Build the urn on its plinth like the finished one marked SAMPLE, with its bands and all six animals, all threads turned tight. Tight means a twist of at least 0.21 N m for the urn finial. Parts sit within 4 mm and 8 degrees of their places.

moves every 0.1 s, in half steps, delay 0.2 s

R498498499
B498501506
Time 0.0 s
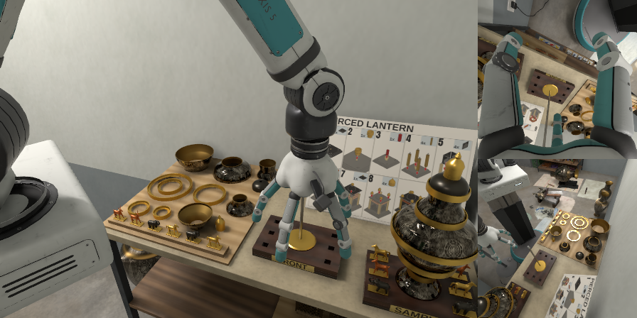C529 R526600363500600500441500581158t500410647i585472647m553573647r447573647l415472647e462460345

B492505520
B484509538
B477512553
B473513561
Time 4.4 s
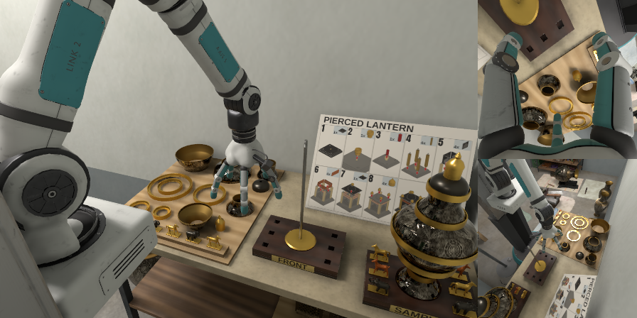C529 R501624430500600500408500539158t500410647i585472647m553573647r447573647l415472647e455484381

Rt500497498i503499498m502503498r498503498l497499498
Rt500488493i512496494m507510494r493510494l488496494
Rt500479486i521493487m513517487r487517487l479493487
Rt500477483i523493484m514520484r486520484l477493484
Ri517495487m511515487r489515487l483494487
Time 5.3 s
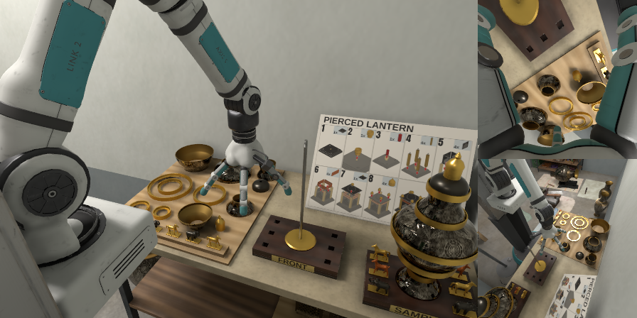C529 R501624430500600500408500539158t500384628i612464629m569595629r431595629l388464629e455484381

R485502510500494500500t500505504i495501503m497496503r503496503l505502503
R466506527500486500500t500508507i491503505m495493505r505493505l508503505
R443512547500478500500t500510509i490503507m493491507r507491507l510503507
R425516562500470500500t500511509i489504508m493491508r507491508l511503508
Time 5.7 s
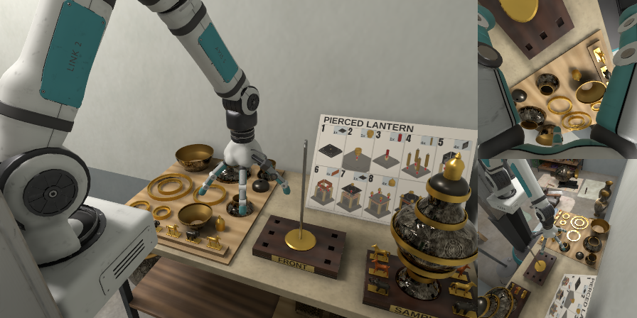C529 R497625432500600500406500535158t500387631i608465632m567592632r433592632l392465632e454485383

R413518572500462500500t500511509i489504508m493491508r507491508l511503508
R408520577500458500500t500507505i493502505m496494505r504494505
R404522579501456502500t500505503i494502504m496494504r504494504l507503504
R404524579501454502500t500502500l504502502
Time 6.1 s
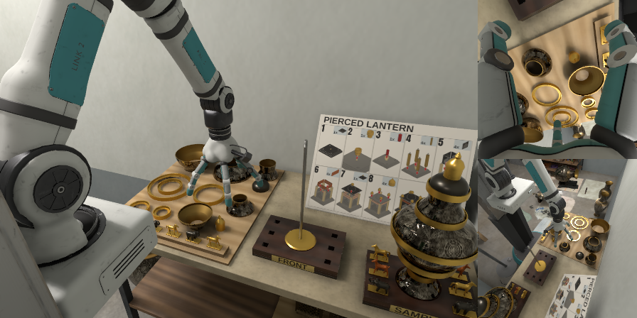C529 R480629448501600499400501510158t500400641i596469640m559582640r441582640l404469640e448487392

R406524578503456501500t500509503i486504506m491487506r509487506l514505506
R409524579503456501500t500500501i498501501m499499501r501499501l501500501
R407520580501462502500t500500501i496501502m498498501r502498501l502501501
R407516580501468502500i504499498m503504498r497504498l495498498
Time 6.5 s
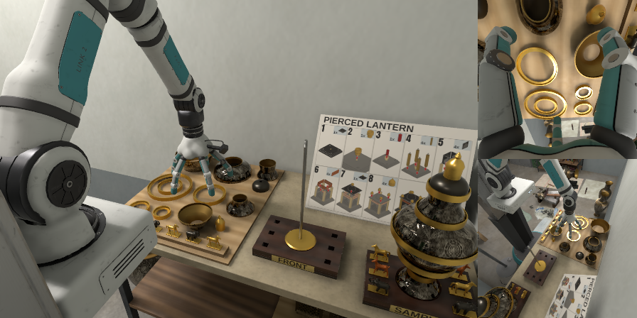C529 R460634465501600499403501476158t500406643i587472645m553573645r447573645l413472645e440493403

R408514577503474501500i503499499
R411514573503478501500
R426518559501484502500
R447524543501490502500
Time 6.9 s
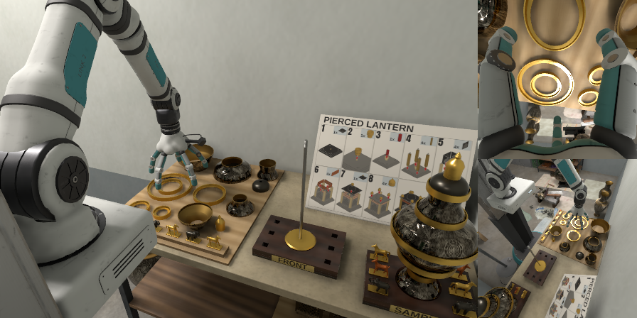C529 R440638482501600500410501457158t500403643i591470643m556577643r444577643l409470643e431501413

R473530522
R492532506
R500522500
R501508497
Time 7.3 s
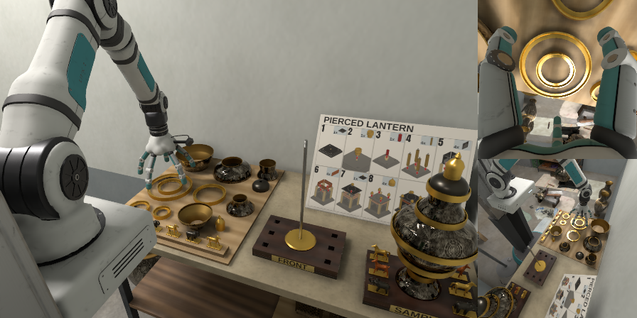C529 R432645489500600500412500453158t500403643i592470643m556577643r444577643l408470643e428507419

hold
hold
hold
hold
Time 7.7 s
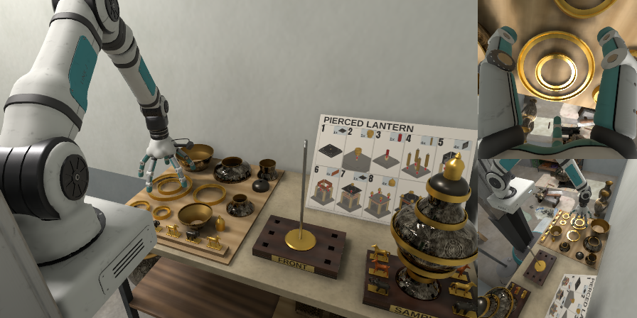C529 R432646489500600500412500453158t500403643i592470643m556577643r444577643l408470643e428508419

R503498496
R502496495
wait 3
R504514500
R505532502
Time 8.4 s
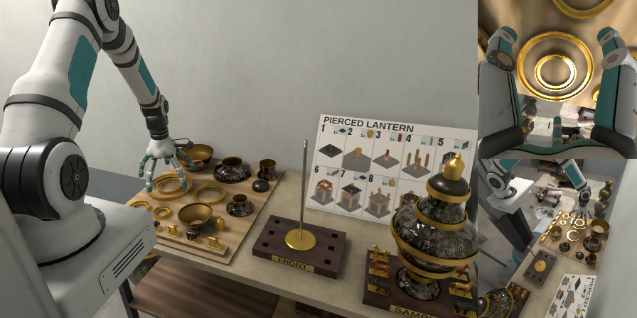C529 R432646488500600500412500453158t500403643i592470643m556577643r444577643l408470643e428507419

R505540502500498500500
R504534503
R502528499
R501520497
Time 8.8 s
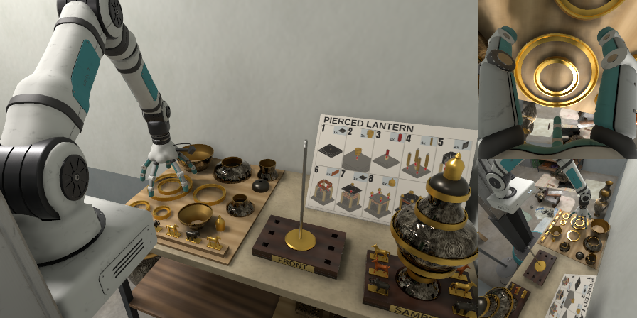C529 R433652489500600500412500452158t500403643i592470643m556577643r444577643l408470643e428513423

R501510497
hold
hold
Rt500504502i498501501l501500501
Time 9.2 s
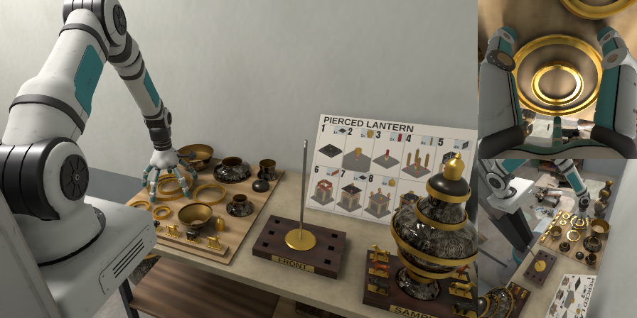C529 R433656489500600500412500452158t500403643i592470643m556577643r444577643l408470643e428515424

Rt500508504i495502503m498498502r502498502l505502503
Rt500511504i492503504m496495504r504495504l508503504
Rt500511502i490503503m494492504r506492504l510503503
Ri490503501m494491502r506491502l511503501
Rt500496498i495502500m496494500r504495500l506502500
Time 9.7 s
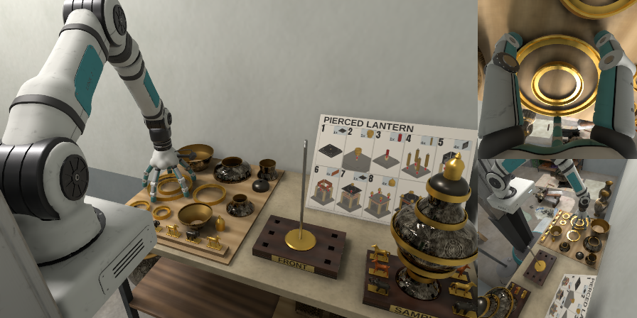C529 R433656489500600500412500452158t500414647i585473646m553573646r447573646l415473646e428515424

Rt500493499i497501502m498497502r502497502l502501502
Rt500498500i492503504m495493504r505494504l507503504
R501496497t500504502i486505505m491488506r509489505l514505505
Rt500506502i485505504m490487505r510487504l515505504
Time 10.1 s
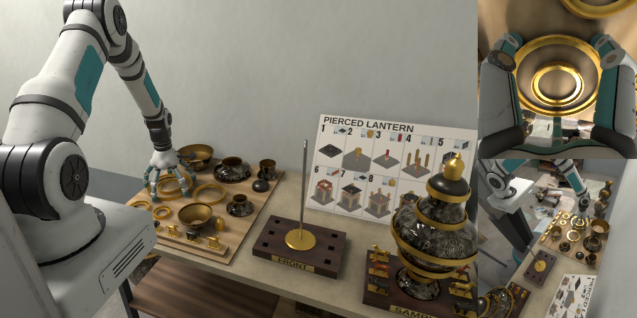C529 R433656489500600500412500452158t500409645i583473646m552571646r448571646l417473647e428515424

Rr509488504
Rl514506504
R501496497i486507504r509490504
R501486497
R502474499
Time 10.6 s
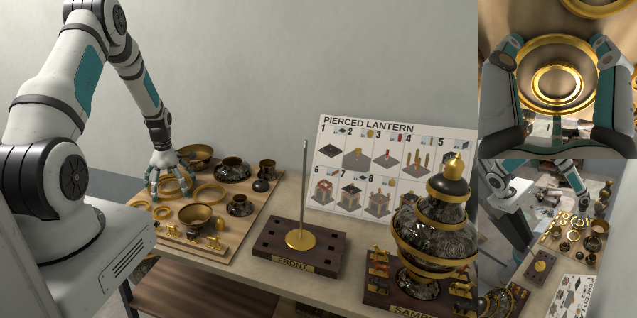C529 R433656489500600500412500452158t500412646i582472647m551570647r449569647l418472647e428515424

R502460499
R501454497
R500468496
R501486497
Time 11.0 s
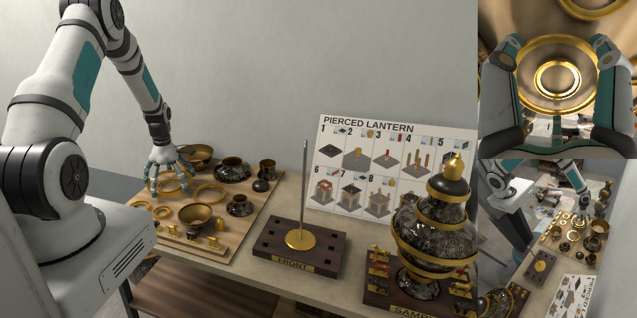C529 R433649489500600500412500452158t500412646i582472647m551570647r449569647l418472647e428510421

hold
hold
R500474496
R499452494
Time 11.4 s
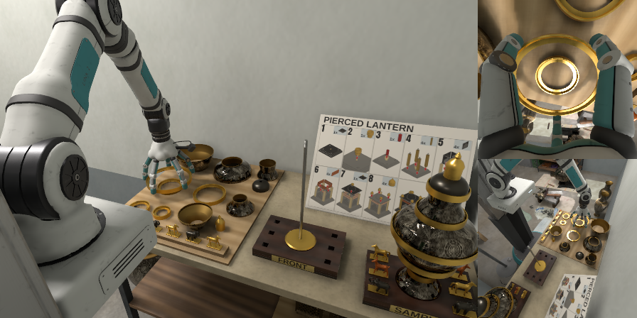C529 R433648489500600500412500452158t500412646i582472647m551570647r449569647l418472647e428510421

R498442496499502498500
R504446505
R516452534497500499500l514507504
R532460562496500502500
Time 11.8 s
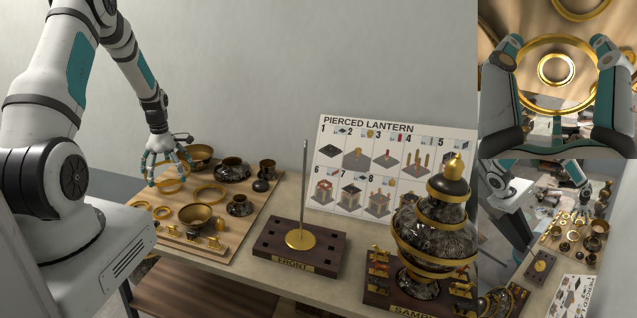C529 R433638489501600499412500453158t500412646i582472647m551570647r449569647l418472647e428504416

R544470588496500502500
R549476603496500502500
R549484603
R548490597503500501500
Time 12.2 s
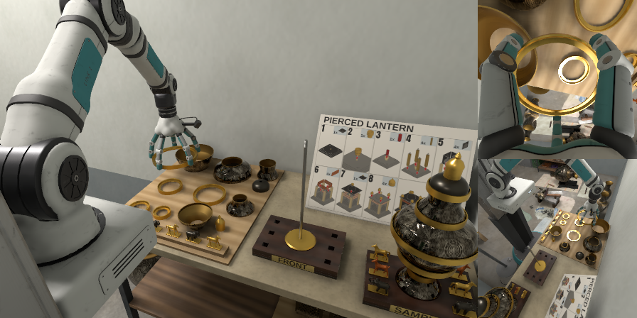C529 R441632507500600496412498453158t500412646i582472647m551570647r449569647l418472647e432514423

R544490583507500501500
R538492566509500500500m492489504
R527506543
R514526520504500500500
